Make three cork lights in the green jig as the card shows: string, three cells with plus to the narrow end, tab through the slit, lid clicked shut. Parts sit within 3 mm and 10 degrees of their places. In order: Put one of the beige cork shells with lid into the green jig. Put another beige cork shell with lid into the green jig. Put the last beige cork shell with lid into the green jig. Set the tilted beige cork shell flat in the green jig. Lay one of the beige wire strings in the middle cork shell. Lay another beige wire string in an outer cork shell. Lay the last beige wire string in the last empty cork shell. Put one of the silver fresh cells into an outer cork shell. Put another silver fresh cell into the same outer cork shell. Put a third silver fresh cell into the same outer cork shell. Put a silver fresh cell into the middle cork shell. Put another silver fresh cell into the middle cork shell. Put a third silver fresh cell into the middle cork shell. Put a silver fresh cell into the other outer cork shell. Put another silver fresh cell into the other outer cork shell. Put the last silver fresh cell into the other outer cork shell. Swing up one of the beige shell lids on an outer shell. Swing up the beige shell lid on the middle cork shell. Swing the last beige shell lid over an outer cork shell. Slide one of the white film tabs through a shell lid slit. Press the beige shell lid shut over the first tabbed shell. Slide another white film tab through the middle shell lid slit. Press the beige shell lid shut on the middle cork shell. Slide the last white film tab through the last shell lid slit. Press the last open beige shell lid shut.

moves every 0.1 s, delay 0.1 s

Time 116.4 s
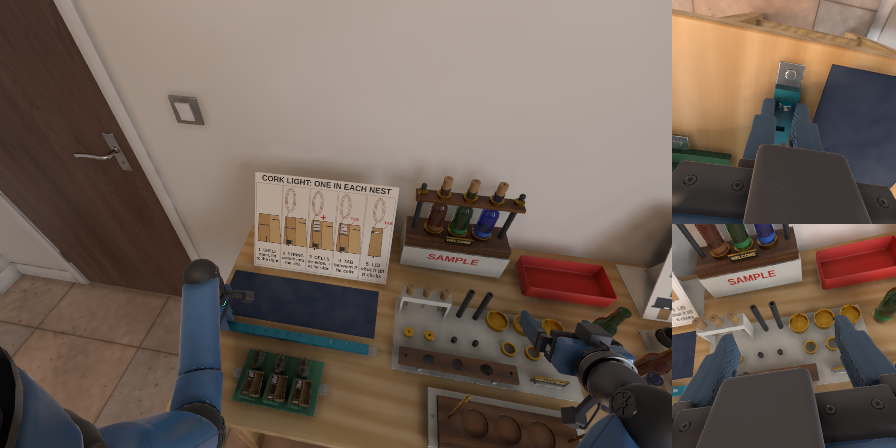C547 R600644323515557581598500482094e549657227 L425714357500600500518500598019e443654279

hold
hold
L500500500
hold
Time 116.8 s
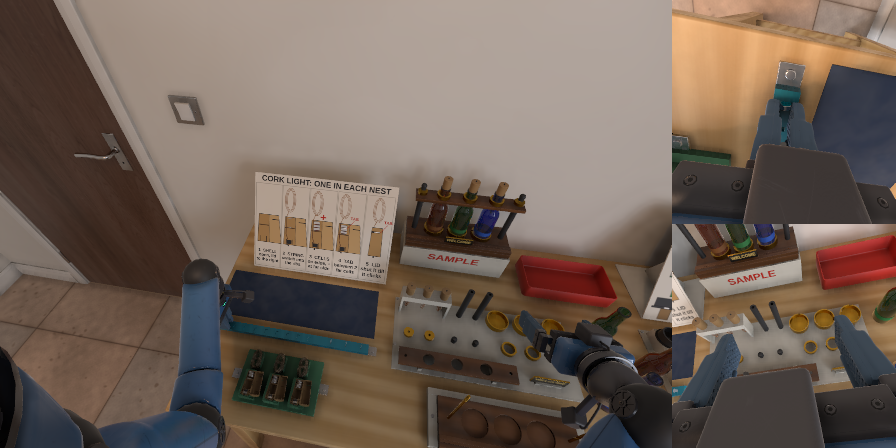C547 R600644323515557581598500482094e549657227 L425714357500600500518500598010e443654279

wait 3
L500493500
L501487499500502500500
L507483492500513500500
L515482484500525500500
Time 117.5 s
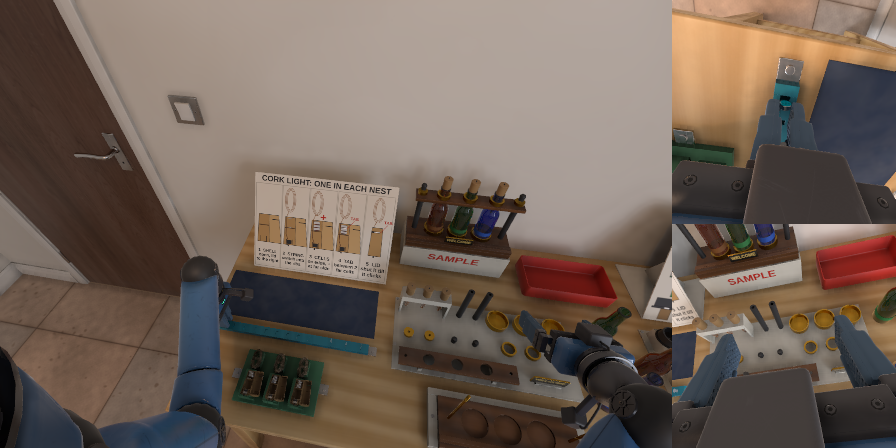C547 R600644322515557581598500482094e549657227 L426709355500600500526500597010e444654277

L520487478500536500500
L523495475500542500500
L525498473500544500500
L525498474500545500500
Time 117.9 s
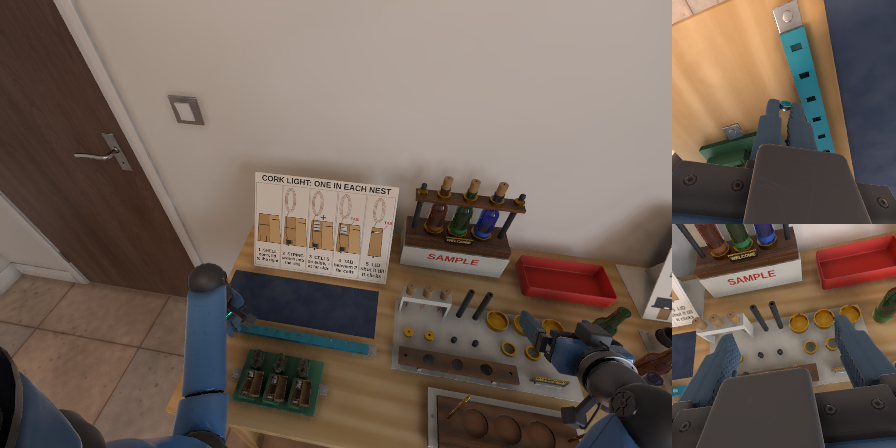C547 R600644323515557581598500482094e549657227 L436706345500600501576499565010e447657266

L525499474499545500500
L524499473499544500500
L523499474500542500500
L520499475500537500500
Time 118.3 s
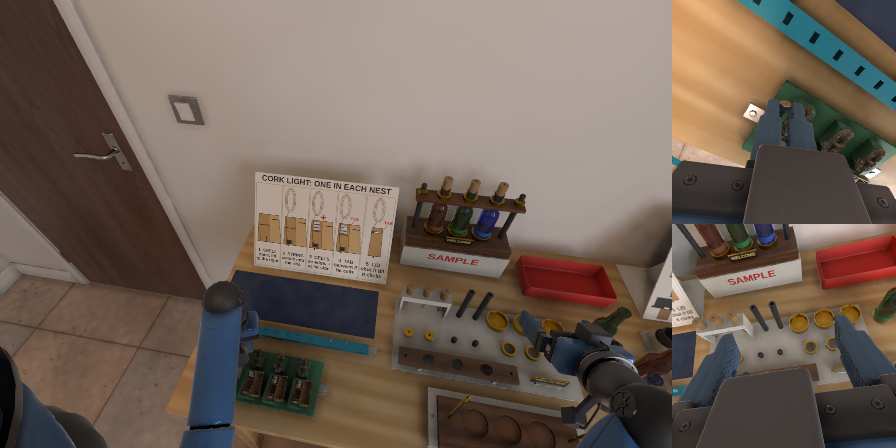C547 R600644323515557581598500482094e549657227 L446705334500600500600500504010e449658254

L511500479500523499500
L503502484500510499500
L500502492
L500501498499500500500
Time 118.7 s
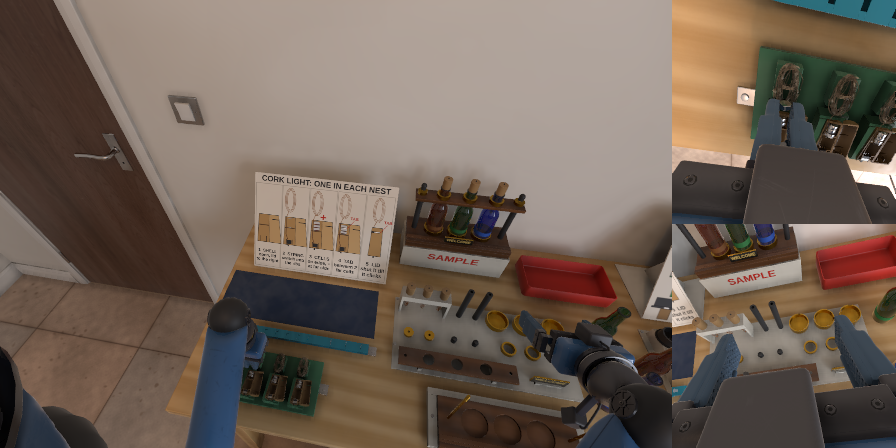C547 R600643323515557581598500482094e549657227 L449706327500600501598500482010e449658247

hold
hold
L499499495
L498499489
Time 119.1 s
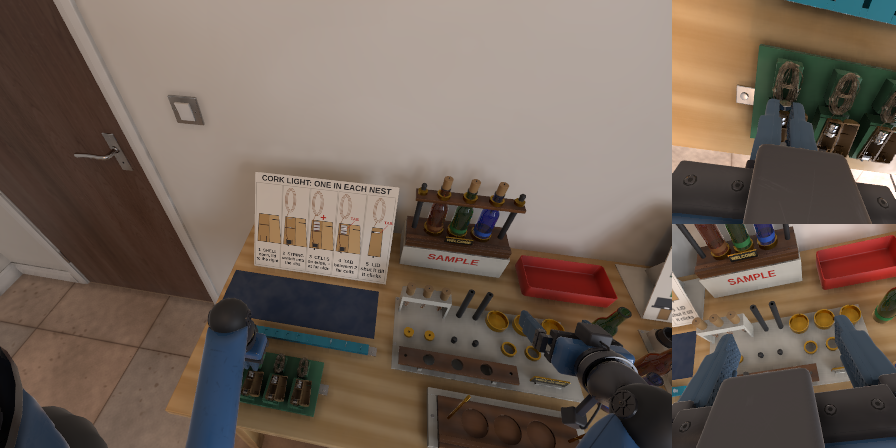C547 R600644322515557581598500482094e549657227 L449706326500600500598500482010e449658246

L497500482
L496501479
L497502485
L499504493
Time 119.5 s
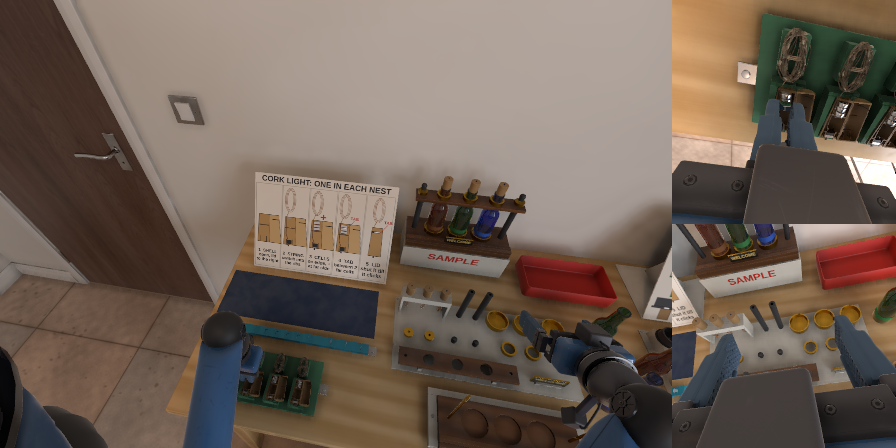C547 R600643323515557581598500482094e549657227 L448706319500600500598500482010e449657239

L500505498
L500504501
L500504502
L500505501
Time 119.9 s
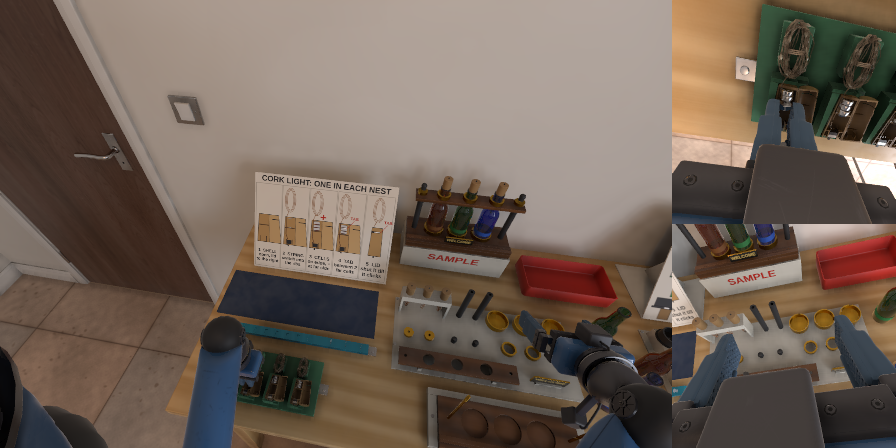C547 R600644323515557581598500482094e549657227 L448708318500600500598500482010e449657239

L500504500
L500503500
hold
hold
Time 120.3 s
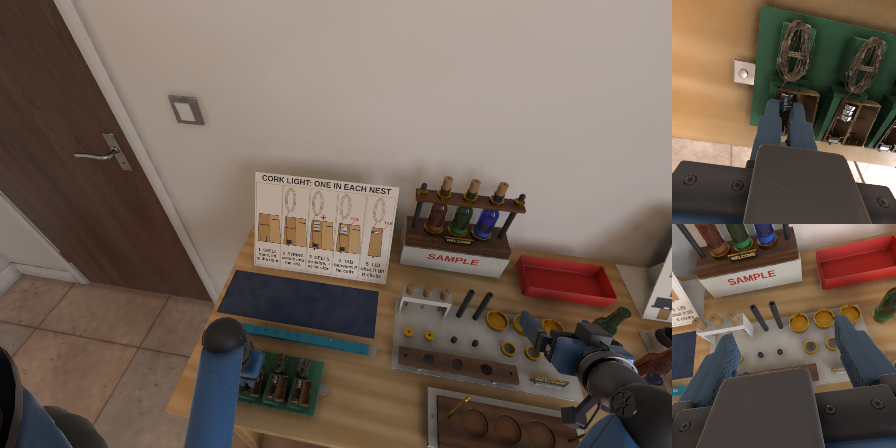C547 R600644323515557581598500482094e549657227 L448709319500600500598500482011e449657239

L500501500500500500504
hold
hold
hold
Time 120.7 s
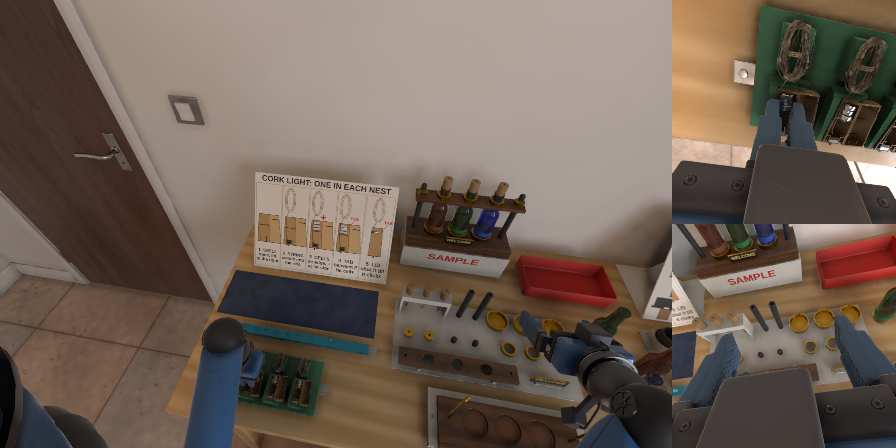C547 R600644323515557581598500482094e549657227 L448709318500600500598500482014e449657239

hold
hold
R500498500 L500498500
R500492500e500492500 L500492500e500492500
R500483500e500483500 L500484501e500483500
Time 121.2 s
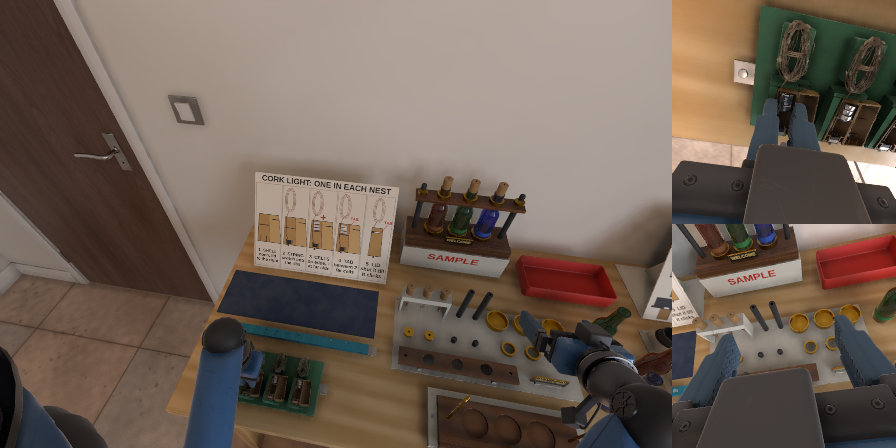C547 R600643323515557581598500482094e549656227 L448709318500600500598500482015e449656239

R500477500e501479501 L500478500e500478500
R499474500e503479503 L500474500e500479500
R499476500e502480502 L500475500e500479500
R500480500e500480500 L500479500e500480499
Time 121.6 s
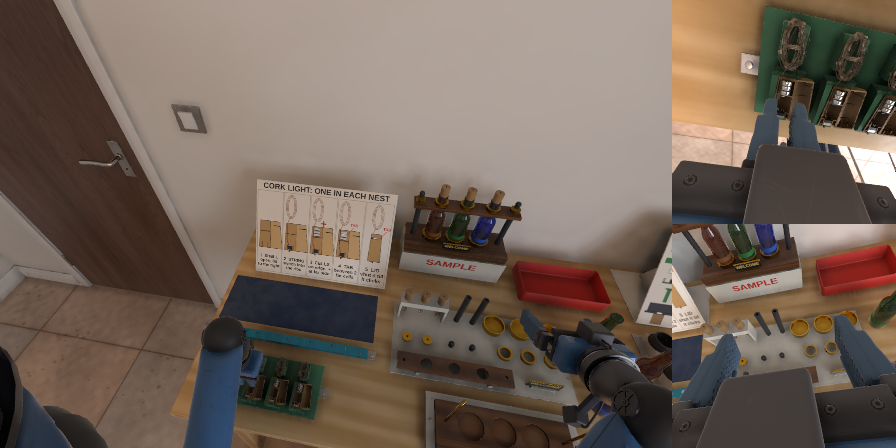C547 R600642323515557581598500482094e550656228 L448708319500600500598500482015e449656239

R500482500e499480499 L500482500e500480499
R500482500e499480499 L500482500e500480499
R500486500e497480496 L500486500e500480499
Re497488496 Le500488499
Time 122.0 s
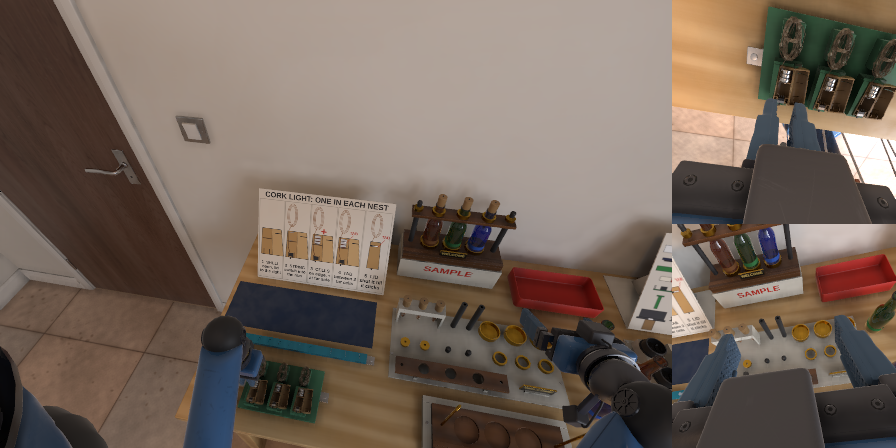C547 R600642323515557581598500482094e549656227 L448708319500600500598500482015e449656239

R500499499
hold
hold
L500499500
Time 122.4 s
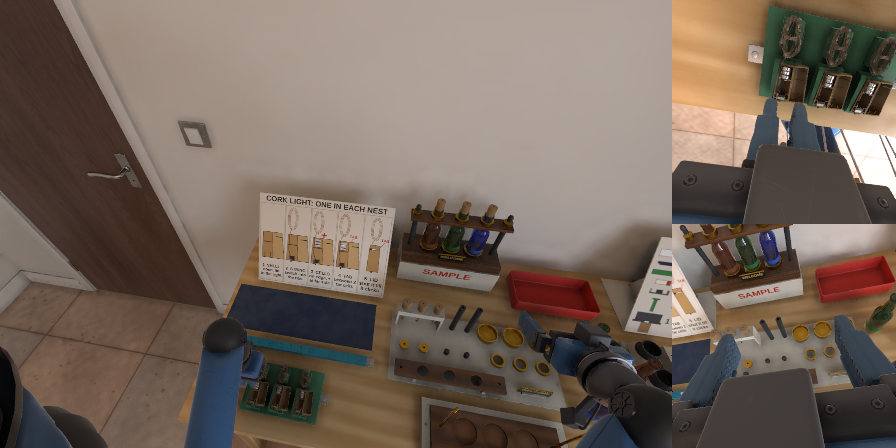C547 R600644323515557581598500482094e549657227 L448710319500600500598500482015e449657239

L500499500501499500540
R500499500 L501501500502494500540
L503503500504487500540
L505505500507478500540
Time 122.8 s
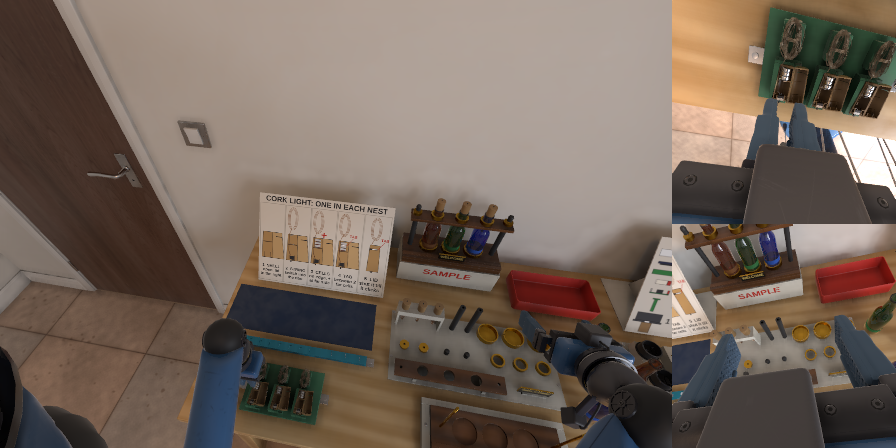C547 R600644323515557581598500482094e549657227 L448710319500600502599500489015e449656237

L507507500510470501540
L507508500511466502534
L506508500511465503500
L506508500510465504500
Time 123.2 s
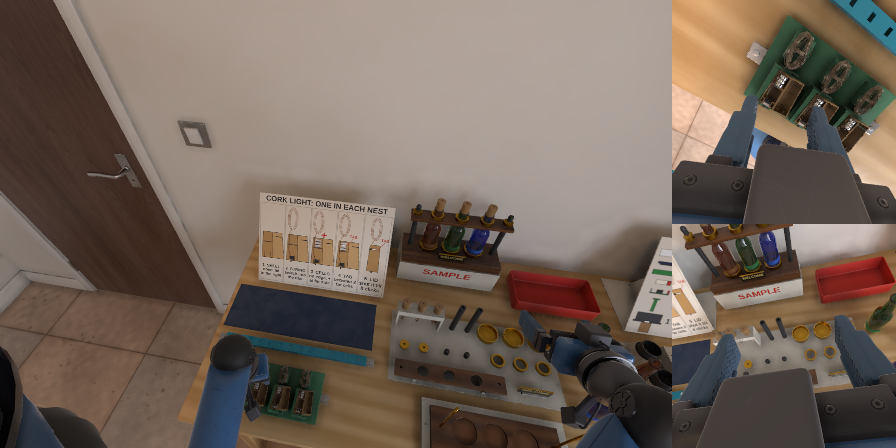C547 R600644323515557581598500482094e549657227 L451713319494599515594501534062e446655230

L505508500510465506500
L504508499509465507500
L505508498508465508500
L505507497506464509500
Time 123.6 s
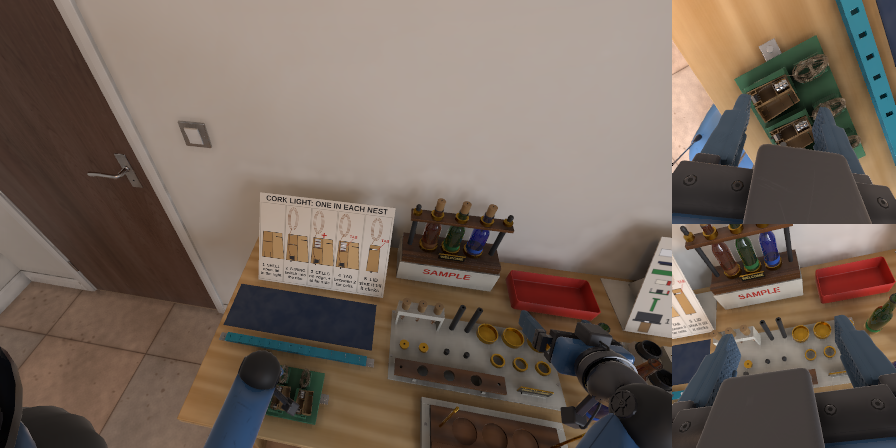C547 R600644323515557581598500482094e549657227 L453717319474594521564500577062e440655233

L505508497505465509500
L504512496504468509500
L504515496502473508500
L502514498501484505500
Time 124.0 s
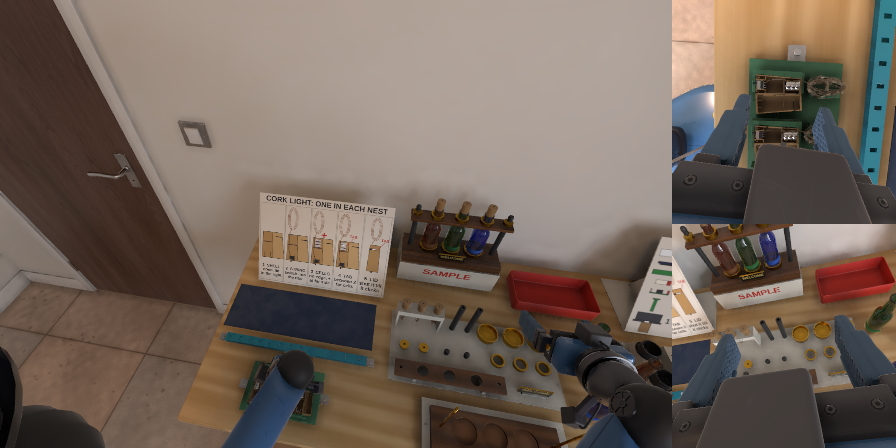C547 R600644323515557581598500482094e549657227 L455722317453588509520500598062e444657245

L501512499
L500507499
hold
hold
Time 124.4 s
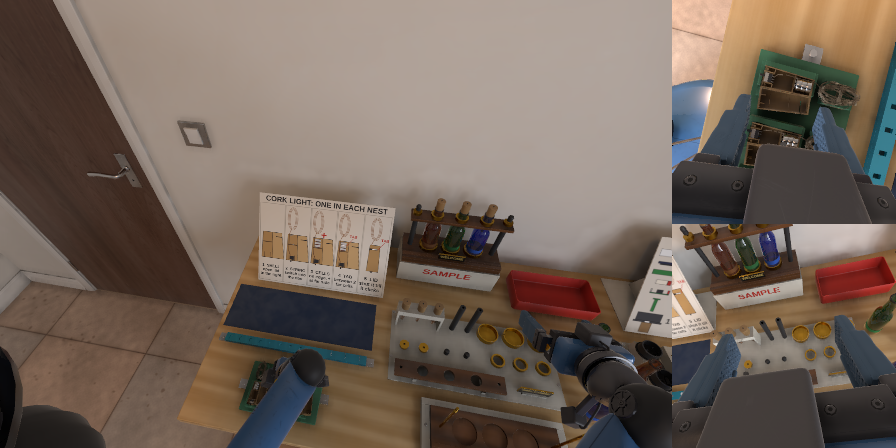C547 R600644323515557581598500482094e549657227 L456726317450586505511500599062e445657246

hold
L498504500
L496508501
L495509501
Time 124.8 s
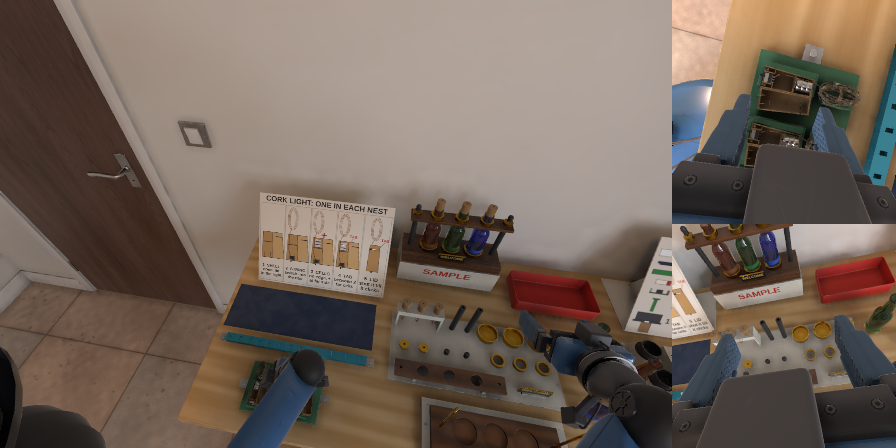C547 R600644323515557581598500482094e549657227 L455727316450586505511500599062e445657246

L495508501
L497505500
hold
hold
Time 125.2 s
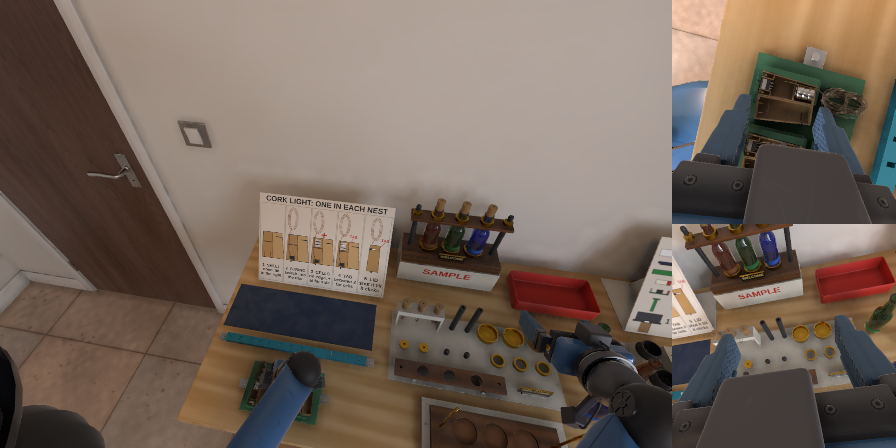C547 R600644323515557581598500482094e549657227 L453730317450586505511500599062e445657247

L500500500500500500489
hold
hold
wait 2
L500499500
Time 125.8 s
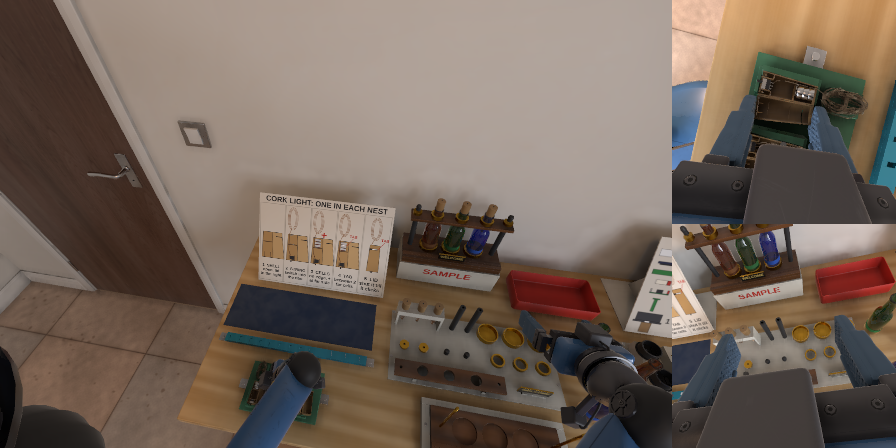C547 R600644323515557581598500482094e549657227 L453730317450586505511500599053e445657247

hold
hold
hold
L500499500499500495500
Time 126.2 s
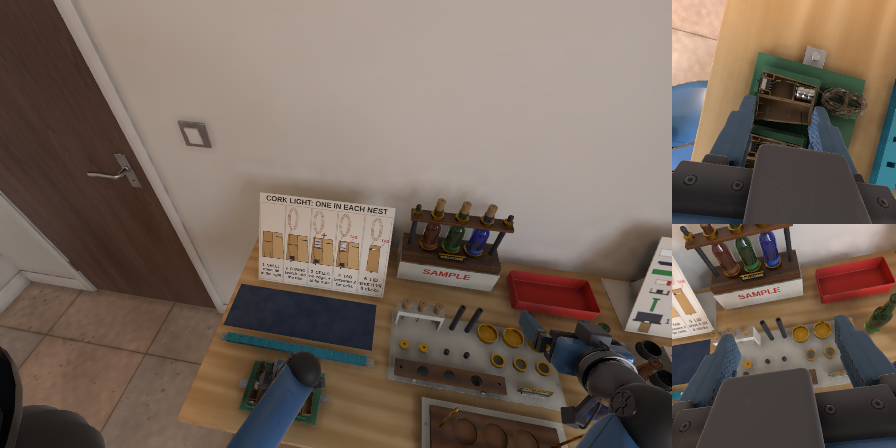C547 R600644323515557581598500482094e549657227 L453730317450586505511500599053e445657247

L500498500499500490500
L500497500498500482500
L500497500496500474500
L500497499495500468500
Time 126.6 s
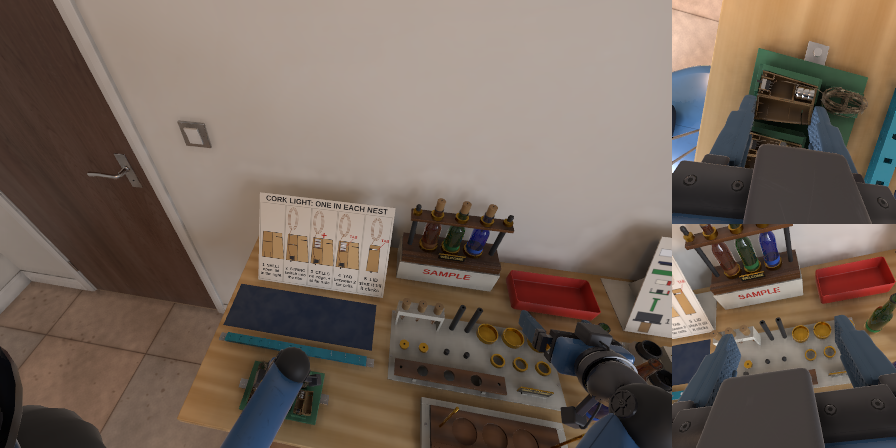C547 R600644323515557581598500482094e549657227 L453729317469595502511501599053e445657241

L500496500495500464500
L499496501495500462500
L499496501495500463500
L498496501495500466500
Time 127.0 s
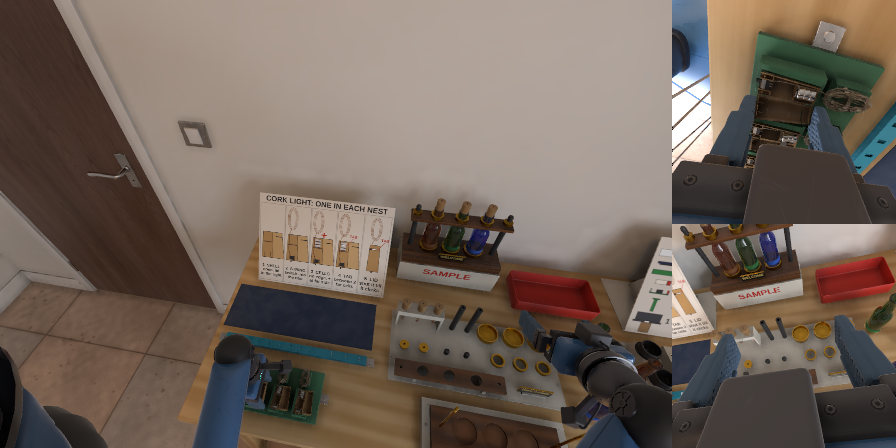C547 R600644323515557581598500482094e549657227 L453728317524597495512503599053e451657244

L498496501496500471500
L498497501497500479500
L499498500498500488508
L500499500499500495500
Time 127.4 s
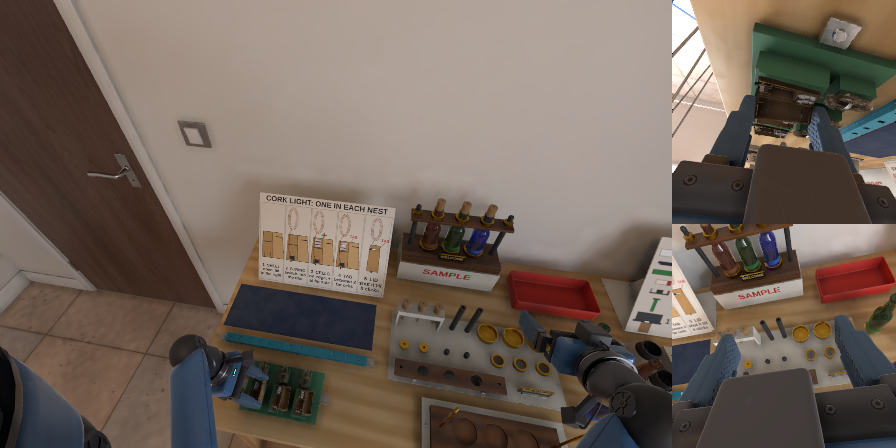C547 R600643323515557581598500482094e549657227 L452726317559580490513503599053e449658253

hold
L501500500500500500500
hold
hold
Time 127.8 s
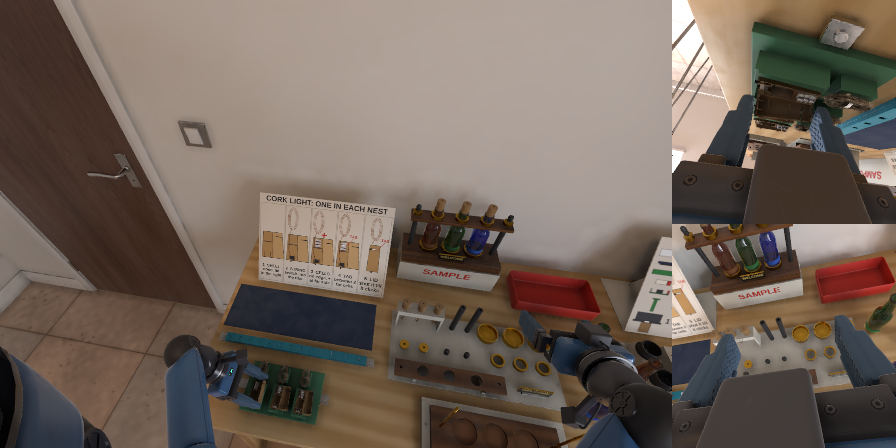C547 R600644323515557581598500482094e549657227 L452726317561579489513503599061e449658254

L499500500500500501500
L495499500502503505500
L491497500505505510500
L488496500505504516500
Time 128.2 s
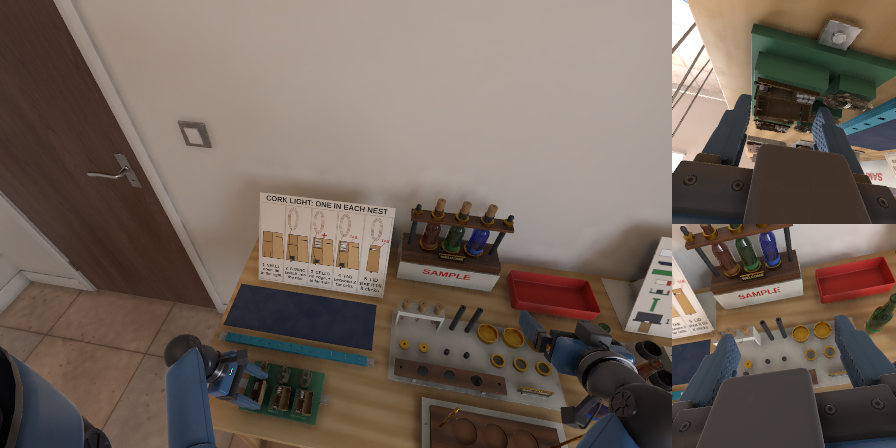C547 R600644323515557581598500482094e549657227 L451726317556582489516502599061e450658252

L487495500505502522460
L488496500505500525460
L491498498505500526460
L494500497504500523460
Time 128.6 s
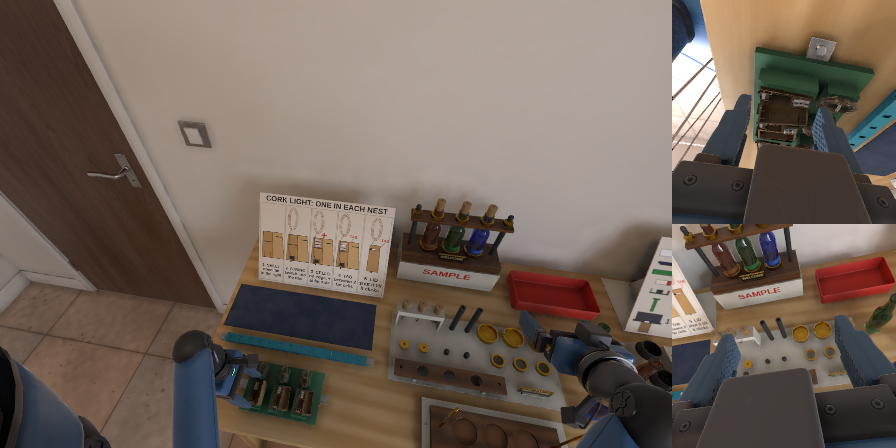C547 R600644323515557581598500482094e549657227 L446724317526596495518500598052e452657242

L497500497503500519461
L499501498502500513500
L500502499502500507500
L501504499
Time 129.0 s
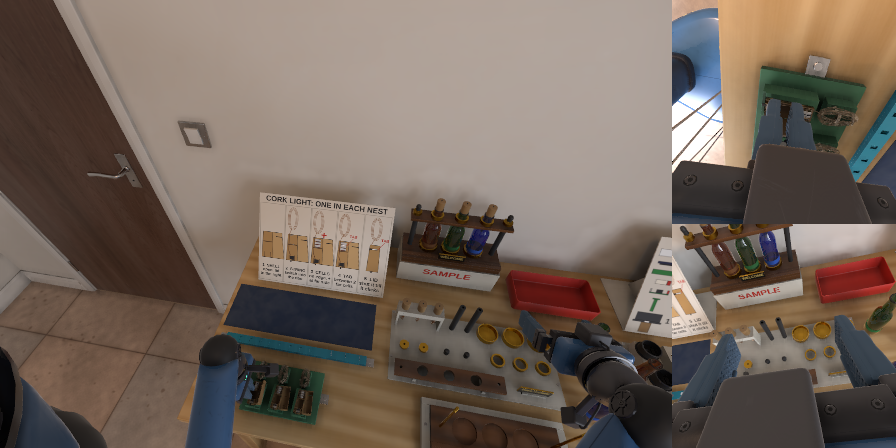C547 R600644323515557581598500482094e549657227 L444725316501600500518500598002e450656237

L501505499
L501505499
L501504500
L501504500
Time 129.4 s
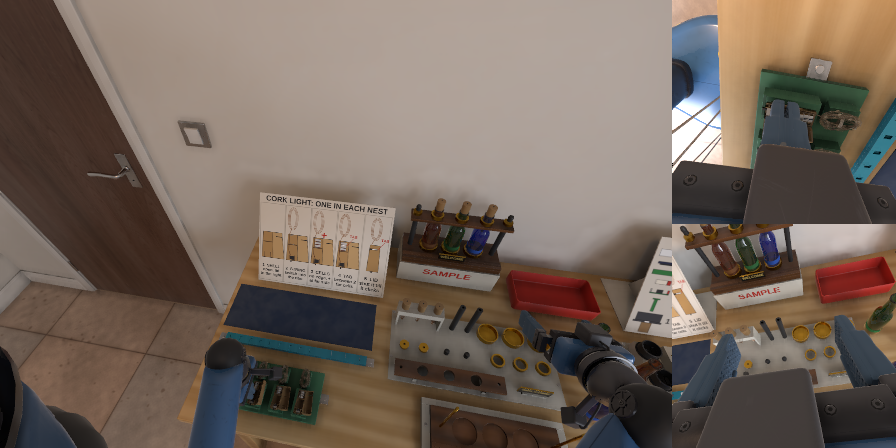C547 R600644323515557581598500482094e549657227 L445727316500600500518500598002e450656237

L501504500
L500504500
L500503500
L500503500
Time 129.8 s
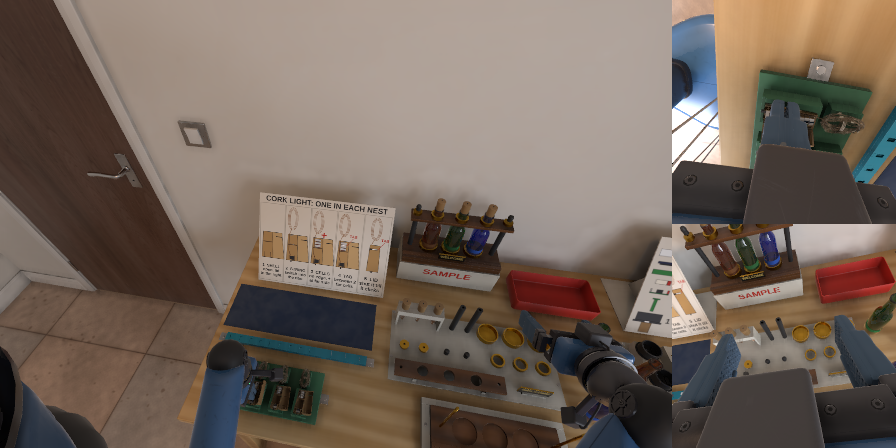C547 R600644323515557581598500482094e549657227 L445728316500600500518500598002e450656237

hold
L500501500
hold
hold
